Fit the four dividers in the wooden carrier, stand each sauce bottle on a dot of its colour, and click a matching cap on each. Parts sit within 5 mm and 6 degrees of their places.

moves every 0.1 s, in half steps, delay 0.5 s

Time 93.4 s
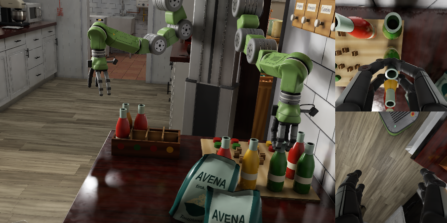C519 R422609626500600500553500415126t518426647i518574647m482574647r482426647e483562672 L592610493500600500496500400000t519506645i518496645m482496645r482505645e587548570

L455442568
L444448573
L434456575
L424468571
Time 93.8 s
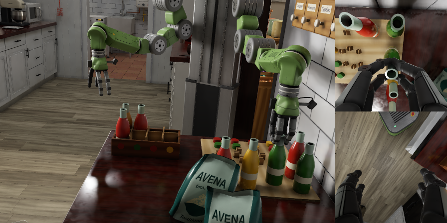C519 R423609626500600500553500415126t518426647i518574647m482574647r482426647e483562673 L591604496500600500496500400000t519506645i518496645m482496645r482505645e586547573

L418478568
L410488564
L406494557
L401496550
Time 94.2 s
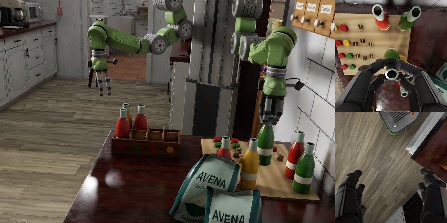C519 R422609626500600500553500415126t518426647i518574647m482574647r482426647e483562672 L582593509500600499496499400000t519505644i518496644m482496645r482505645e583548585

L398496545
L396498542
L396498537
L395498533
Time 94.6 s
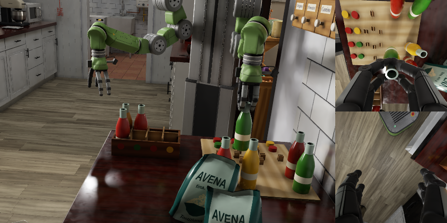C519 R422609626500600500553500415126t518426647i518574647m482574647r482426647e483562672 L565588523500600499496499400000t519505644i518496645m482496645r482505645e577548596

L396496530e456494494
Re499500498 L394496526e455484495
L394496524e452480492
L394496524e447486486
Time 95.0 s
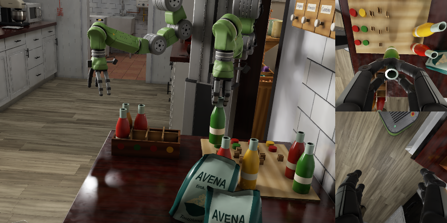C519 R422609626500600500553500415126t518426647i518574647m482574647r482426647e483562672 L543588532501600500496500400000t519505644i518496645m482496645r482505645e570550601

L394496524e444490486
L396496523e440488488
L398494522
L405494522
